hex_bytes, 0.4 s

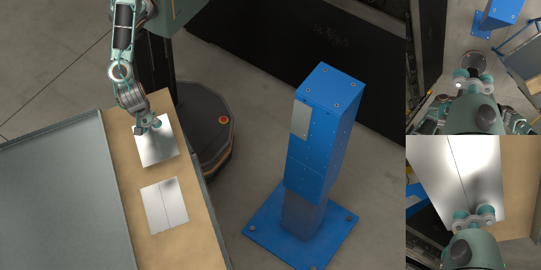R -217 1582 1118, 19 98 7, -94 20 -28, 0. L 232 1287 1576, 0 100 0, -61 0 -79, 40. Camera 2709, -3 82 57, 100 3 0

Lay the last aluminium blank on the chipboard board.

82194098D815810828FFF800800800800800800000
